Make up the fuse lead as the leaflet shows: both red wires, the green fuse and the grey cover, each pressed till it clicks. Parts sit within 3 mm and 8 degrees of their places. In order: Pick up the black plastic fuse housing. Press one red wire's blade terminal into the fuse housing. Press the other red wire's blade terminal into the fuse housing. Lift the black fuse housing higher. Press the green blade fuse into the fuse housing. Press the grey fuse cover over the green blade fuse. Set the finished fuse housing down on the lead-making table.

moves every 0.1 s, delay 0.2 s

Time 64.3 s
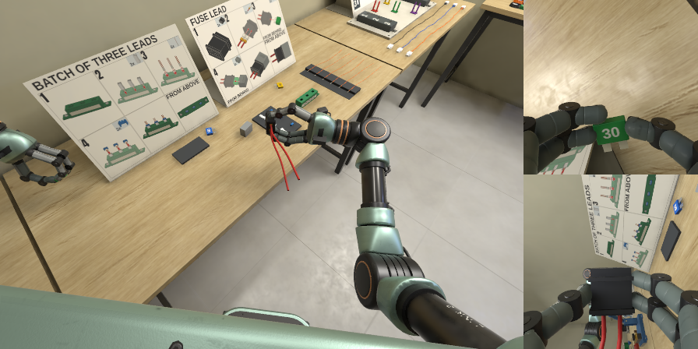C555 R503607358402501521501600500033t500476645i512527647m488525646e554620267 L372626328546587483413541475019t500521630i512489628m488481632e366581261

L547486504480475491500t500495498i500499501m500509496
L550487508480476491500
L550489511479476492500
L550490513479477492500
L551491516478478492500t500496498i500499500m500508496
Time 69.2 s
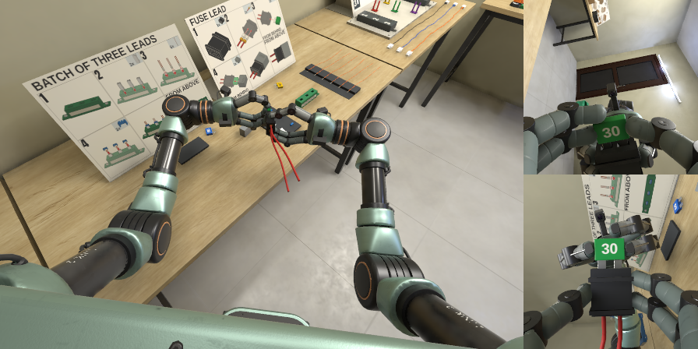C556 R503607357402501521501600500033t500476645i512527647m488525646e553620267 L501607369600501506503403476020t500521630i512488629m488481631e436616287

L501499492
L501499493
L501499493i500501500m500510495
R500499502 L501499492
L502499492
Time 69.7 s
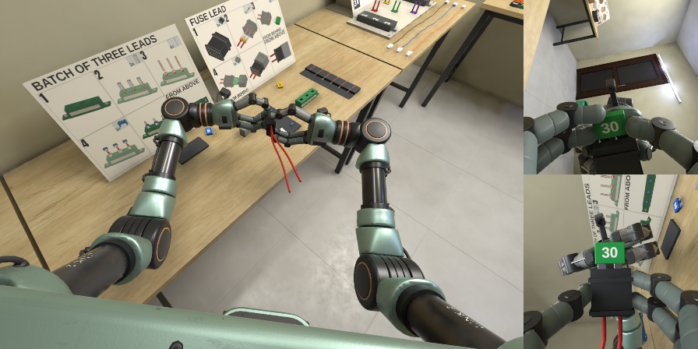C556 R503607357402501521501600500033t500476645i512527647m488524646e553620267 L501607367600501507503403476020t500521630i512487629m488481631e436617284

L502499491t500494498
L501499492
L501499492
L501499492i500502499m500511494
R500499499500500500500 L500499499t500494496m500509497
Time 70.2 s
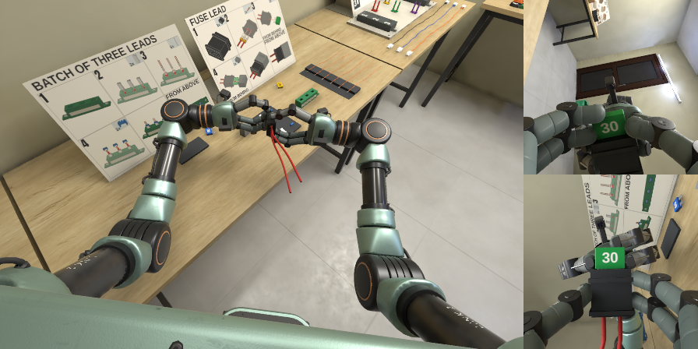C556 R503607357402501520501600500033t500476645i512527647m488524646e553620266 L501607366600501507503403476020t500521630i512487629m488481631e436618283

L501499500
hold
hold
hold
hold
